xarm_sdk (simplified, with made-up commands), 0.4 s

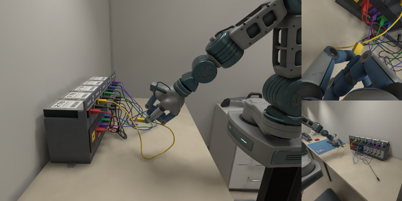R 524 48 148, 60 -27 -75, -38 -93 3, 0, tips 0 -4 155, -23 0 95, 0 14 157, 16 0 125. Base. Camera 574 665 434, -9 -94 -33, -100 8 3
arm.set_servo_cartesian([524.2, 47.6, 148.1, 177.4, -41.0, -20.4])
arm.set_gripper_position(0)
arm.move_thumb(0.0, -4.1, 154.6)
arm.move_index(-22.5, 0.0, 95.4)
arm.move_middle(0.0, 14.0, 156.8)
arm.move_ring(16.4, 0.0, 124.9)
base.move(0.0, 0.0, 0.0)

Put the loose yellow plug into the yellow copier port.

arm.set_servo_cartesian([587.5, 95.5, 115.0, 176.9, -40.9, -7.0])
arm.move_thumb(0.0, 12.4, 143.1)
arm.move_index(-23.4, 0.0, 98.1)
arm.move_middle(0.0, -8.9, 142.8)
arm.move_ring(20.2, 0.0, 120.2)
